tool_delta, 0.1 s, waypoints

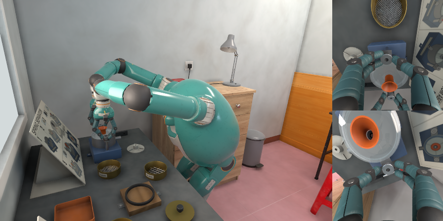R -342 438 1024, 0 100 0, -100 0 -5, 31, tips 0 -24 145, 12 23 146, -12 23 147. L -276 437 887, 0 100 0, -95 0 -32, 17, tips 0 17 145, 12 -17 146, -12 -17 146. Base. Camera 1348, 1 33 95, 100 -2 0

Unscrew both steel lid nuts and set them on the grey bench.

R501500499500500581500t500500500i500500500m500500500 L500499499500500419486t500482492i500513495m500514495 B499500500
